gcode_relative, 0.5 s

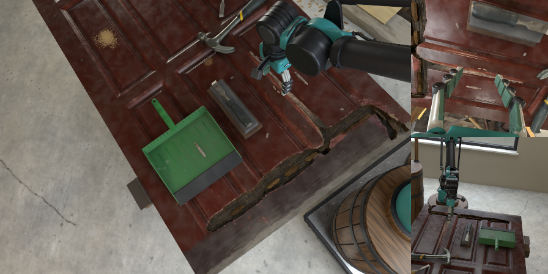R 327 -572 927, 1 0 -100, 0 -100 0, 78. Camera 630 -207 1793, -4 -37 -93, -81 55 -19

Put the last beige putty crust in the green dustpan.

G91 G1 X-90.7 Y0.2 Z-42.3
